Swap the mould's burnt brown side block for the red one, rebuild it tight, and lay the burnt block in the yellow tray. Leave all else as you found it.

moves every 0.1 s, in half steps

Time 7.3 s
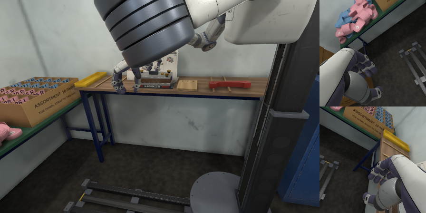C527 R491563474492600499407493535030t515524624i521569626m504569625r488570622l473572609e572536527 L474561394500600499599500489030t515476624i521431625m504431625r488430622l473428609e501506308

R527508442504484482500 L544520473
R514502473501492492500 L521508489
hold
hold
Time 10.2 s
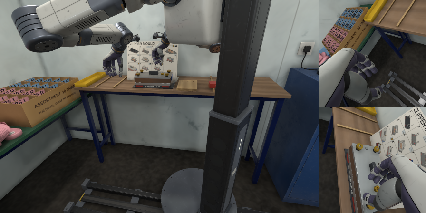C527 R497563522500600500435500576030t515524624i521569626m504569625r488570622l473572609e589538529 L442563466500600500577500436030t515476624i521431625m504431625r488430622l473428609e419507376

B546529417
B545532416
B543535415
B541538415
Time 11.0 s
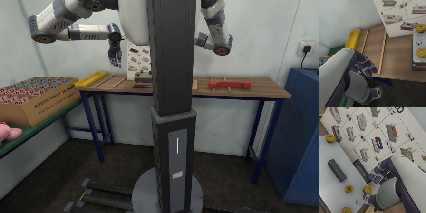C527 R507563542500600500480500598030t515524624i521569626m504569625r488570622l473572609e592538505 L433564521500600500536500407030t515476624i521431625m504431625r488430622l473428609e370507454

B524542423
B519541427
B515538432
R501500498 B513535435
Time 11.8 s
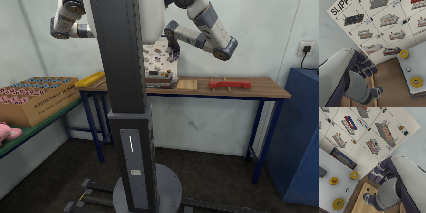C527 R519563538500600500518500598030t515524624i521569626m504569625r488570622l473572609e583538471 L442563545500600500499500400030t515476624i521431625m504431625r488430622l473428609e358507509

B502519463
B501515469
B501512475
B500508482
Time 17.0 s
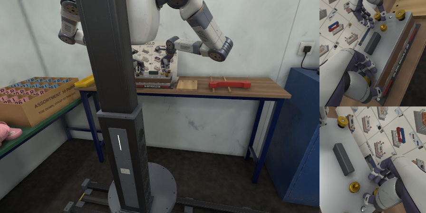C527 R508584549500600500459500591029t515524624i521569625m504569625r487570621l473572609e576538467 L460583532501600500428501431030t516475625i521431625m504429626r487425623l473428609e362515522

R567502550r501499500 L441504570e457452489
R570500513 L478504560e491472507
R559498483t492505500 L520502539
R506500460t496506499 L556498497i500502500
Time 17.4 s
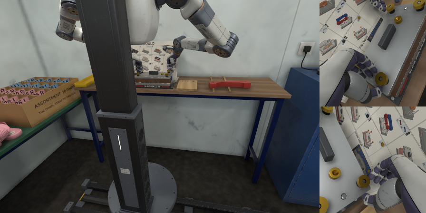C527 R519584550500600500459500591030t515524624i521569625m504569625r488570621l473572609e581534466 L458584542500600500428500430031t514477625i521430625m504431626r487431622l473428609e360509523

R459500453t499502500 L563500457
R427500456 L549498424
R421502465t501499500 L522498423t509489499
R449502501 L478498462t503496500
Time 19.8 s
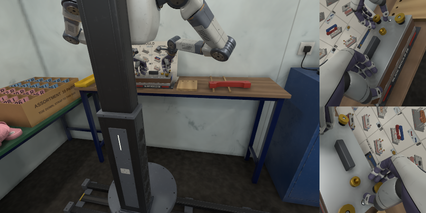C527 R507583545500600500459500591030t515525624i521569625m504570625r486574622l473572609e578538464 L465583530500600500428500430029t516475625i521431625m504431626r487431622l473428609e367515525

R488502540 L446500514t500499500
R538500560r501497499 L434500553t499501500
R567500550 L441504570
R572500511 L477504562e491472507
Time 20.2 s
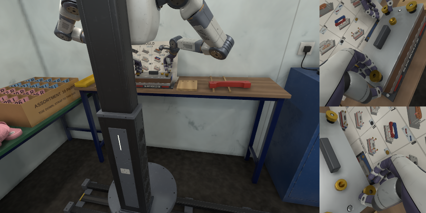C527 R514584553500600499459501591036t522518625i521569625m504569625r488569621l473572609e577536469 L455583539500600500428500430032t515476625i522427626m504430626r487430622l473428609e358509521

R561498484t491505499 L518502543
R508500460t495505499 L556498499
R459500455t499501500 L564498457
R425500456t501500500 L550498422
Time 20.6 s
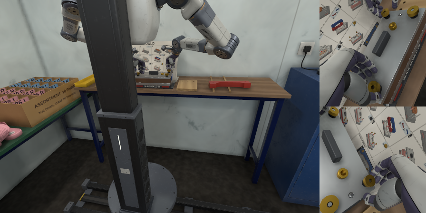C527 R514583547500600500460500591033t514524624i521574626m503572626r488569621l473572609e581535463 L464583537500600500428500430037t511483625i521431625m504431626r487431622l473428609e364511525

R419502464 L520498420t509489499
R451502501 L477498464t503495499e480500484
R488502540r501495500 L448498515t500499500e454468481
R536500560 L435500555e447450483
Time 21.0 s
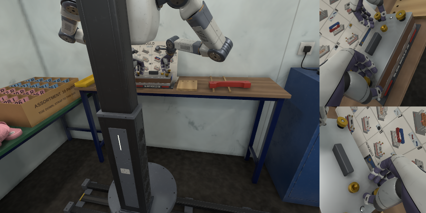C527 R508583549500600500459500591029t515524624i521569625m504569625r488570622l473572609e575539467 L460582532501600500428501431030t515475624i521431625m504429626r487425623l473428609e363513523

R565500549 L441504570
R572500511r500501500 L476504561
R561498484t492505500r500501500 L519502541
R508500460t495506499 L558500498
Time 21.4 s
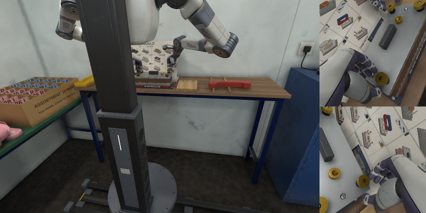C527 R519583550500600500459500591030t515524625i521569625m504569625r488570622l473572609e581534465 L458583542500600500428500430031t514477625i521431625m504431626r487431622l473428609e360508523

R459500455t499502500 L564500457
R427500456e477524500 L547498423t505496500
R419502464t501499500 L520496420t510489500
R451502501 L478498462t503495499e481500487
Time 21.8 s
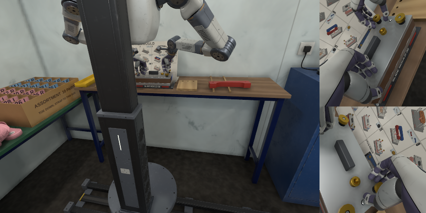C527 R507583544500600500459500591030t515525624i521569625m504570625r487574623l473572609e578538464 L465583530500600500428500430030t516476625i521431625m504431626r487431622l473428609e366515525

R489502541r501495499 L448500513t500499500e456470482
R538498560 L437500556e447454481
R562500552 L437504569e451454482
R551500529 L455504548e469474487
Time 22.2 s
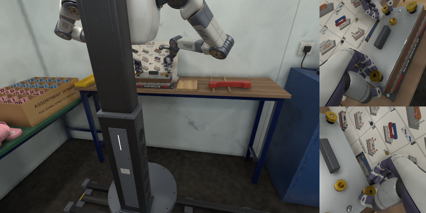C527 R514583553500600499459501591037t522516625i521569625m504569625r488569622l473572609e577536469 L454583539500600500428500431033t515475625i522426626m504430626r487430622l473428609e358508521

Rt492506499 L475502521e486488493
Rt494510499 Li499506499
Rt497509499
Rt499506499 Li500504499
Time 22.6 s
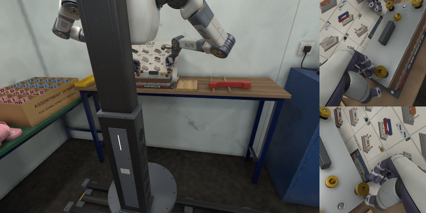C527 R516583555500600500459500591029t512525624i521569625m504569625r488569622l473572609e579535469 L453583540500600500428500430030t515476625i521431625m504431626r487431622l473428609e356507521

Rt501504499
Rt502503500
R497500497t503503500 L501500498
Rt504502500 L499502497i500502500
hold
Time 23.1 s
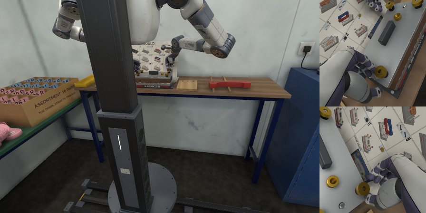C527 R516583554500600500459500591028t512526624i521569625m504569625r488569622l473572609e579535469 L453583540500600500429500430030t515476625i521431625m504431626r487431622l473428609e356507521

Rt505501500 L499500497
Rt506501500
Li500502500
R508500490t506501500 L511500506
R527500474t506500500 L531502520
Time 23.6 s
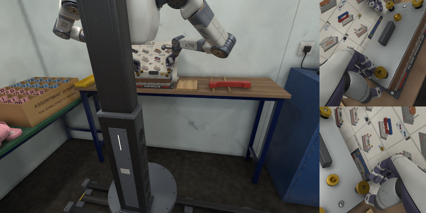C527 R517583553500600500459500591028t515526624i521569625m504569625r488569622l473572609e579535468 L454583541500600500428500430029t515476625i521432626m504431626r487431622l473428609e357507521

R517500459t506500500 L552502508
R480500455t500499500 L565500475i500499500
R441500457t497499500 L556498439i500498500
R420502458 L536496417t508492499e529536502
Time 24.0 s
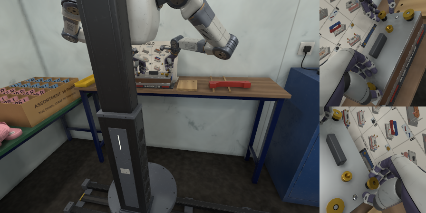C527 R512583546500600500460500591033t517525624i521571626m503575627r488570622l473572609e580535463 L465583535500600500428500430032t513478625i521431626m504431626r487431622l473428609e365512525

R435502481t498499500i500494499 L498498440t505493499e499516491
R468502523i500499500m501494499 L460500488t501499500e466484483
R514500554m500499500 L439500539r500499500
R555500560 L434502565
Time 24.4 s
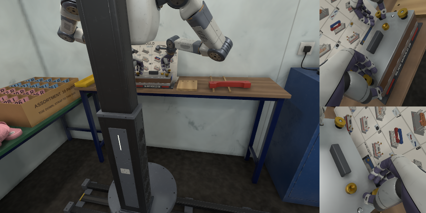C527 R509583551500600500459500591029t516525624i521569625m504569625r488569622l473572609e575538468 L459583534501600500428501431032t516476625i521431626m505426627r487426622l473428609e362511523

R571502532 L456504567r500507499
R570500496 L498502552m499506498
R536498471t492507499 L539500521i500505499r500501500
R482500455t498503500 L564498476i500501500
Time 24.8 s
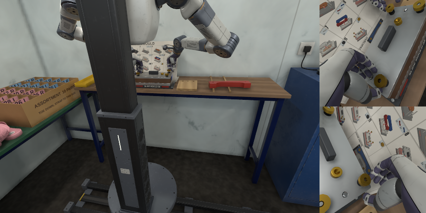C527 R518583549500600500459500591030t515524624i521570626m504569625r488569622l473572609e582534464 L459583542500600500428500430034t511480625i521431625m504431625r487431622l473428609e361508524

R442500455t500501500 L556498439e547534517
R420502456 L537498416t507492499e531536503
R437502481i500494499 L496500441e498516489
R470504523i500499499m501494498r500496499 L461498490e464486481
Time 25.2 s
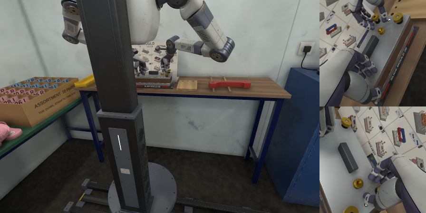C527 R506583545500600500459500591029t515525624i521568625m504570625r488572622l473572609e577539464 L464583530500600500428500430029t515475624i521431626m504431625r487430622l473428609e366514525

R516500557i500501500m500499499r500495499 L440498538
R553500558i500501500r500499500 L436502564
R571500532 L458504563t500501501m500503500r500506498
R570500496t496502500m500501501 L501502549m500506499r500501499
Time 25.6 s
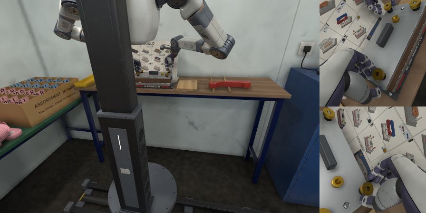C527 R516583553500600500459500591033t517521625i521569625m504569625r488569622l473572609e578536468 L454583540500600500428500430031t515476624i521429626m504430625r487431621l473428609e358507521

R534498470t495507499 L543500518i500504499m500501500
R482502455 L565500479i500501500
R442502455t500501500 L556500439e547534517
R418502455 L533498421t504491499
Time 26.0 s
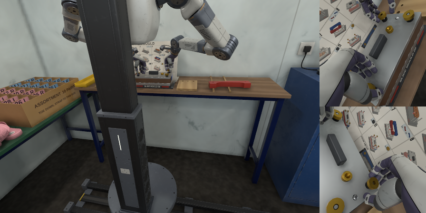C527 R512583546500600500459499591033t515525624i521572625m503575627r488570622l473572609e580536463 L465583535500600500428500430032t515478625i521431626m504431625r487430621l473428609e366512526

R434502482i500493499m501495498 L494500440t501495499
R468502524i500499500m500494498e476508536 L461498490t500499500
R518500556m500498500r500495499 L440500538
R555502558m500500501r500499500 L436502566
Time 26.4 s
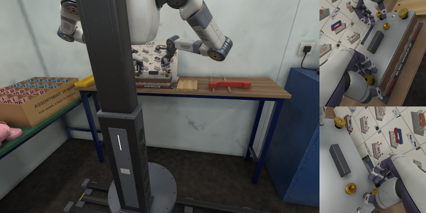C527 R509583551500600500459500591029t515525625i521569625m504569625r487569622l473572609e576538468 L458582534500600500428501431033t515476625i521431626m504425627r487427622l473428609e362511523

R572502530 L457504565r500507500
R570498496r500501500 L501502549m500506498r500502500
R532498469t495508498 L543500518i500504499m500501500e540508530
R480502455t499502499 L566498477i500501499r500499500e556522533
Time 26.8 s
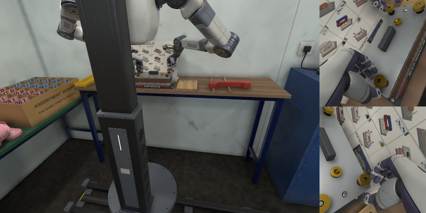C527 R518583549500600500459500591030t514525624i521571625m504569626r487570622l473572609e582534464 L459583541500600500428500430035t512481625i521431625m504431625r487431621l473428609e361508524

R440502455 L555500441
R418502455 L535498421t504491499i500499500
R436502483i499493499m501495498 L494500440t501495499
R470502525i500498500m500494498 L459498489t500499500
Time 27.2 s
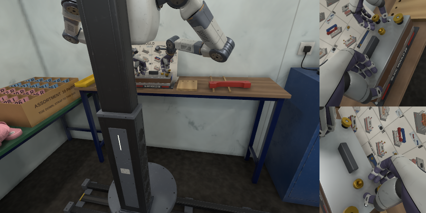C527 R506583545500600500459500591029t515525624i521569625m504569625r487572622l473572609e577539464 L464583530500600500428500430029t515475624i521431625m504431626r487430622l473428609e367514525

R511498545m500499499r501495499 L452498532
R538496529i500501500 L473498550
R543496505r500499500 L495498538r501507499
L504496518m500504499r500502500
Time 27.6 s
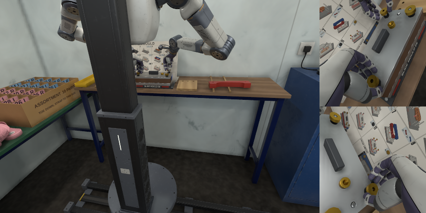C527 R512582550500600500459500591029t515525624i521569625m504569625r488569621l473572609e578537466 L459582537500600500428500430030t515476625i521431625m504430626r488431622l473428609e361510523

Rr500501500 L503498503m500501499
hold
Rt500510500i500490500m500490500r500495500l500490500 Lt500493499i500510500m500505500r500506500l500510500
Rt501502500i500499500m500500501l500495500 Lm500510500
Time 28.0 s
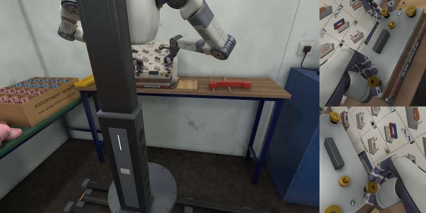C527 R512582549500600500459500591021t515528624i521564625m504565625r488567621l472567610e579536466 L459582537500600500428500430023t515473624i521436626m504434625r487434622l473433610e362510524

Rt500502500i500497500m500497500r500497500l500497500 Lt500494500i500505500m500504500r500506500l500505500
Rt500502500i500499500r500493500l500495500 Lt500499500m500499500r500506500l500504500
Rt500508498i500494499m500496499 Lt500493498i500502499m500500499
Rt501513497i500493498m500496499 Lt501488496i500505498m501503498
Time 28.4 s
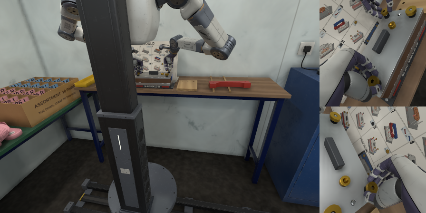C527 R512582549500600500459500591019t515529624i521562625m504565625r488560622l472561609e578536466 L459582537500600500428500430019t515471624i521439625m504435625r487441622l472439609e362510524

Rt501514496i500493498m500495498 Li500506498
Rt501510497i500495498r500499500 Lt500492498i500504499
R502500501500492500500t500508498i500496499 L502498501500492500500
R502498501500476500500 L502498501500476500500i499503499e512514502
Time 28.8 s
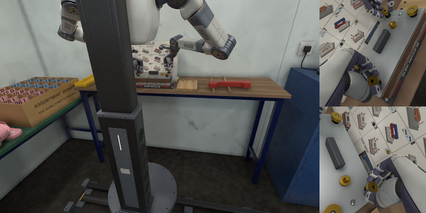C527 R512582549500600500456500590018t515530624i521562625m504565625r488558621l472561609e579536466 L459582537500600500431500428018t516470624i521440625m504435625r487441622l473440609e362510524

R502496501500464500500 L502496501500464500500
R503492499500458500500 L502492501500458500500
R504482499500468500500 L502484501500466500500
R505468498500484500500t501511497i499495499 L500476500
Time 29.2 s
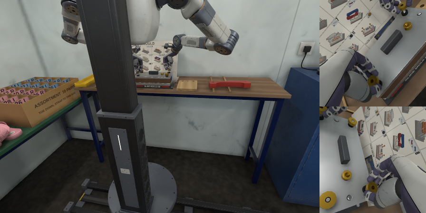C527 R513580549500600500436500577018t515530624i522562625m504565625r488558621l472561609e582531469 L460580537500600500451500413018t515470624i521439625m504435625r487441622l473440609e365515524

R520468492500504500500t501509498i499496499 L489474502502494501500
R541480481500520500500 L469478504500496500500t500492498i500505499m500504499r500501500l500501500
R561492473500532500500t500508498 L447486506500492500500e456470480
R571498468500538500500 L431496507499490502500
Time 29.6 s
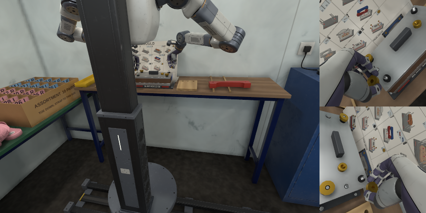C527 R522576545500600500448500585018t515530624i521562625m504565625r488558621l472561609e587528463 L453576538500600500455500411018t515470624i521440625m504435625r487442622l472440609e361511522

R570504470500540500500 L429516508499488502500
R560514475500540500500 L438540507500486500500
R547530481500540500500 L456562505500486500500
R535544485500540500500 L478576503500486500500
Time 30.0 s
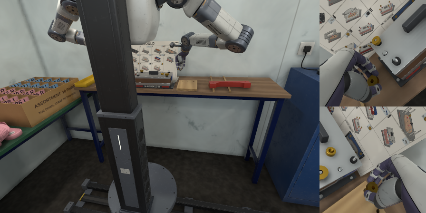C527 R533580540500600500473500596018t515530624i521562625m504565625r488558621l472561609e591527452 L442585540500600500463500407018t515470624i521440625m504435625r487442622l472441609e352510515

R522560491500540500500e483530477 L493580502500486500500e518538496
R511572498500540500500 L502578501500488500500t501491498m500505499e525540501
R503576499500538500500 L500570500500490500500e524536498
R500570500500534500500t500510498 L500558500500492500500
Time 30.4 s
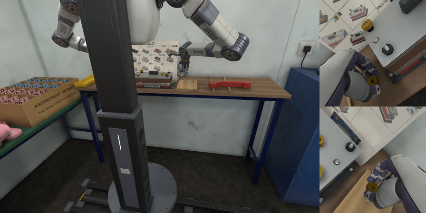C527 R535594540499600500500500600018t515530624i521562625m504565625r488558621l472561609e586534448 L441600540500600500471500404018t515470624i521440625m504435626r487442622l472441609e356518514

R498556499501526498500t500511497i500495499 L500544500502494501500
R498544499501516498500t500510497i500496499 L501532498
R500528500500508500500t500508498m501496499 L501518498500498500500
L500508500
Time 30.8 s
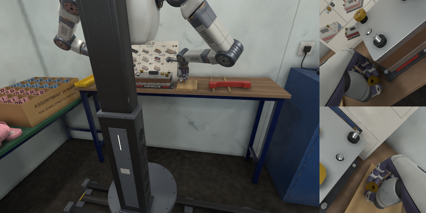C527 R535602540499600500510500599018t515530624i521562625m504566626r488558621l472561609e580541447 L441605539500600500473500404018t516470624i521440625m504435626r487442622l472441609e359522513

R500502500
hold
hold
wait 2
R501500503 L499500502
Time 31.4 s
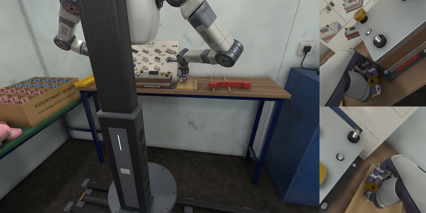C527 R535602540499600500510500599018t515530624i521562625m504566626r488558621l472561609e580541447 L442605540500600500473500404018t516470624i521440625m504435626r487442622l472441609e359522513

R503500503
hold
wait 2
Rt501504499i500498499m500497499 Lt500496499i500502499m500502499
Rt500499500i500499500m500499500 Lt499500500i500501500m500501500
